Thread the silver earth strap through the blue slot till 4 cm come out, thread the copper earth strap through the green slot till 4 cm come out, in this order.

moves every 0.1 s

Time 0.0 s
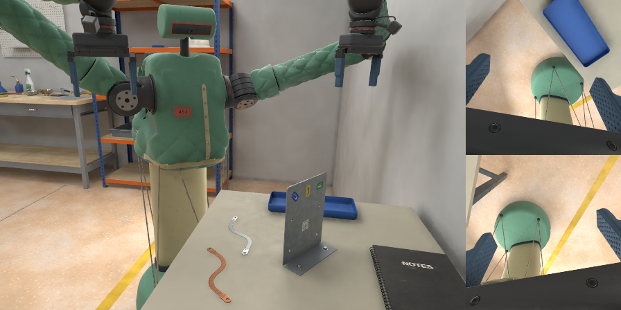C517 R426521432500600500409500459110e313446489 L582518467500600500409500459110e632484581

R499499501 L499499501
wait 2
R497498501
R496497500500501499500
R494497499
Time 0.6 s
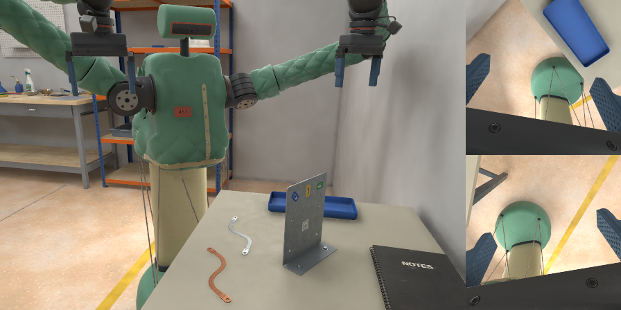C517 R425521432501600500408501460110e312447489 L582518467500600500409500459110e632484581

R493497499500502498500e499501500
R491497498500502498500e498501502
R490497498499502498500e497502502
R489497497499503498500e495504502
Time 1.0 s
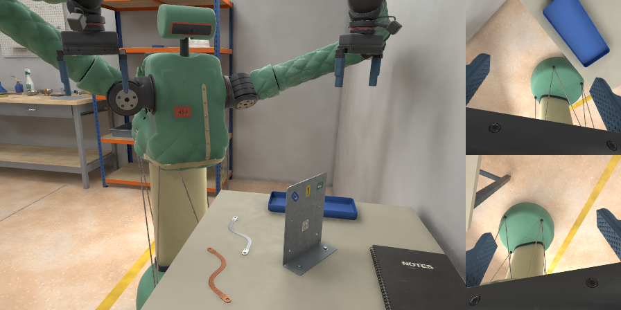C517 R421520431504600499407503463110e309448491 L582518467500600500409500459110e632484581

R488496497500503497500e494504502
R486496496500503497500e492506503
R485496496500503497500e491507504
R484497496500503496500e491508505
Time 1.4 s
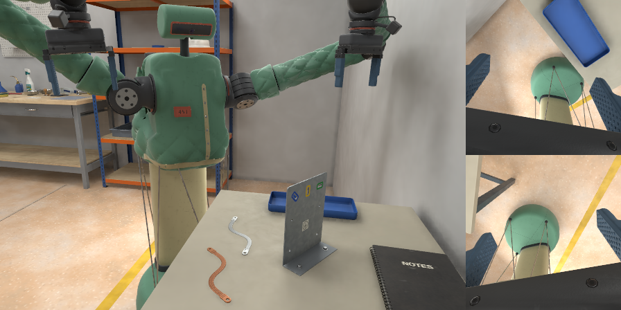C517 R415519429508600500406508467110e304452495 L582518467500600500409500459110e632484581

R483497496500504496500e489509506 L500498501
R483497496500504496500e489510505
R482498496500504496500e488511505
R482498496500504495500e487512506
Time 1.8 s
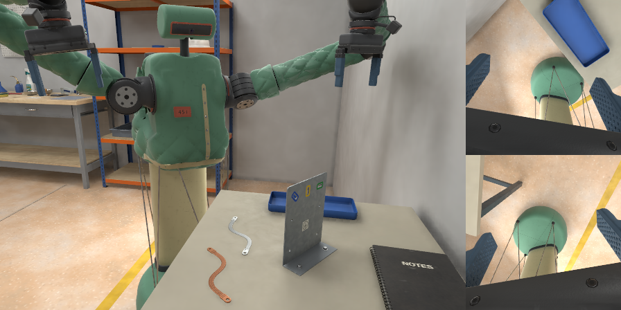C517 R408519426515599499405514472110e297457499 L582518467500600500409500459110e632484581

R481499496501504494500e487514506
R481500496501504494500e486516506
R481501496501504494500e487516505
R482502496500504494500e487517505
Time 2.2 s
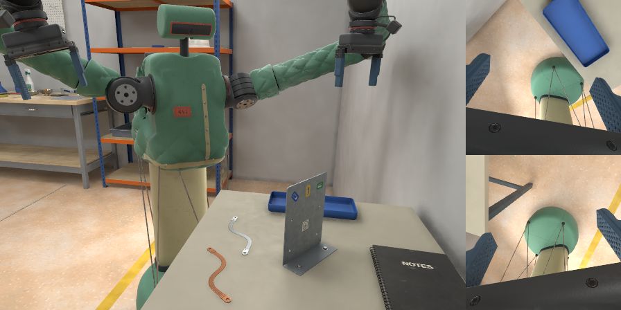C517 R400519424524597499405523478110e289465503 L582518467500600500409500459110e632484581

R482502496500504494500e486520504
R483503496501503494500e486522503
R484504496501503493500e488522502
R485506496501503493500e488523502
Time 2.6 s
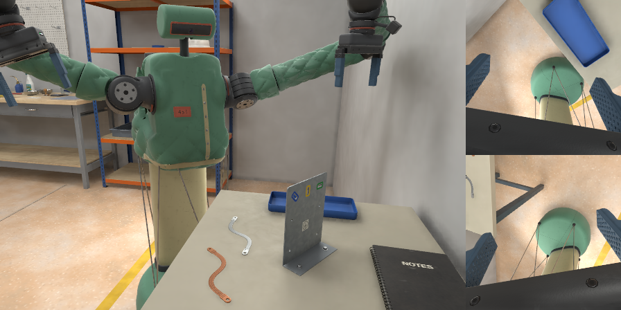C517 R393522422534594499407533483110e282476507 L581518467500600500409500459110e632484581

R487507496502503493500e488524500
R489508496502502493500
R491508496501502492500
R493509497501502492500e490531496
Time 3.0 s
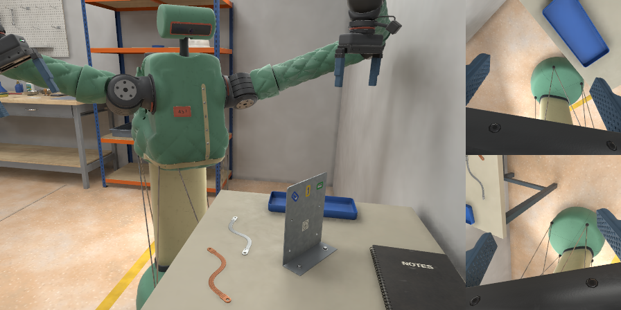C517 R389525419544590500411544487110e276487509 L581518467500600500409500459110e632484581

R494510497502501492500e492532493
R497510496502500492500e494532490
R500510495502500492500e495533488
R503511495502500493500e496537484
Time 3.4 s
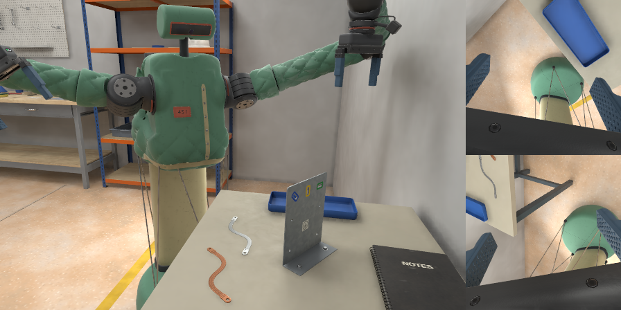C517 R388530417554584502417554489110e273499508 L581518467500600500409500459110e632484581

R505512496502499493500e497538483
R507511496502499493500e500536481
R510511496502498493500e501537480
R513510495502498493500e503536478
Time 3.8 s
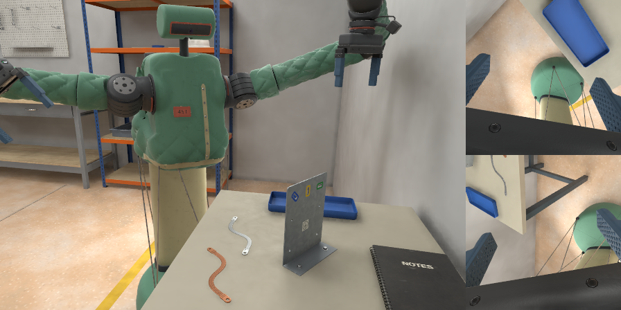C517 R390535415562579506422562489110e271512503 L581518467500600500409500459110e632484581

R516510495502498493500e505536476
R518509495501497493500e507536474
R521508496501496494500
R523507497501496495500
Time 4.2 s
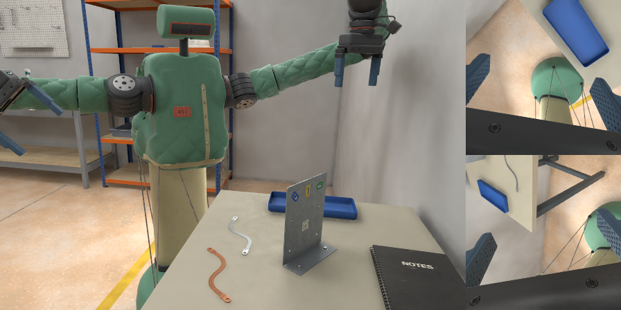C517 R397539412569572510429569487110e273524495 L581518467500600500409500459110e632484581

R524507497502496495500
R525505497501496495500
R526504498501496495500e515522472 Le499500494
R528503499501496496500e516519470
